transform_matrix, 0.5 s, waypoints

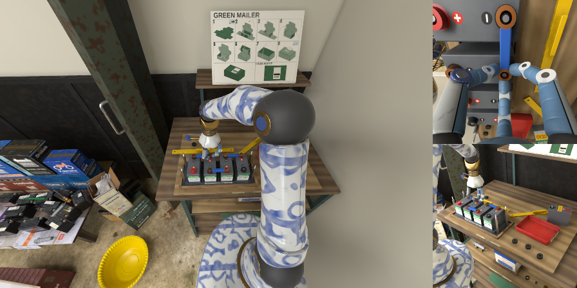R 476 163 969, -1 3 -100, 87 -49 -2, 16, tips 0 -16 146, 14 8 145, -15 7 145. Base. Camera 19 148 1549, 67 -2 -74, -4 -100 0
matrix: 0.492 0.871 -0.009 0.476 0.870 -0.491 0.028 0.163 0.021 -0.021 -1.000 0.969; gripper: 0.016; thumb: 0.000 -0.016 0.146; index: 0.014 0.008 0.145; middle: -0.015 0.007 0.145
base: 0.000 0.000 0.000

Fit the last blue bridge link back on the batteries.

matrix: 0.492 0.871 -0.009 0.476 0.870 -0.491 0.029 0.163 0.021 -0.022 -1.000 0.968; gripper: 0.020; thumb: 0.000 -0.019 0.146; index: 0.015 0.008 0.146; middle: -0.017 0.008 0.145
